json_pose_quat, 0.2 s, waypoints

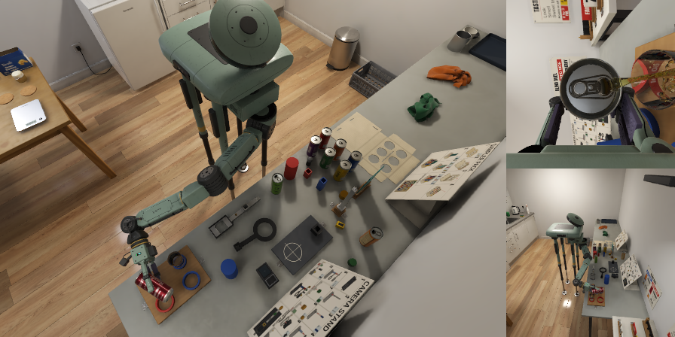R 479 -731 152, 96 -23 -15, -14 8 -99, 52. Base. Camera 792 -505 1167, -39 31 -87, 64 77 -1
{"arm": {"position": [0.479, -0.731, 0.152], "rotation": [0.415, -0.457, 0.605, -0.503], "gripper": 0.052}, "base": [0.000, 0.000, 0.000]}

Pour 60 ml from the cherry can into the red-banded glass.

{"arm": {"position": [0.480, -0.730, 0.154], "rotation": [0.419, -0.454, 0.603, -0.506], "gripper": 0.047}, "base": [-0.001, 0.000, 0.000]}
